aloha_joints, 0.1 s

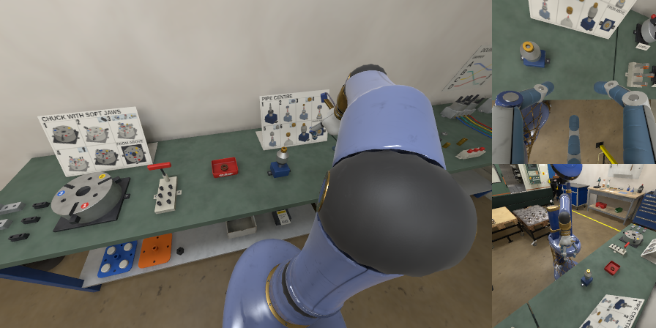R joints 70 -8 40 105 7 54 73, 458 -192 303, 41 -21 -89, -28 -95 9, 70, tips 0 -43 146, 37 21 146, -37 22 147. Torso joints 462. Base. Head -5 47. Camera 19 144 666, 68 -6 -73, -9 -100 0
[1.228, -0.137, 0.703, 1.829, 0.129, 0.945, 1.279, 0.49, 0.000, -0.043, 0.146, 0.037, 0.021, 0.146, -0.037, 0.022, 0.147, 0.462, 0.000, 0.000, 0.000, -0.093, 0.822]

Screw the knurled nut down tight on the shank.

done
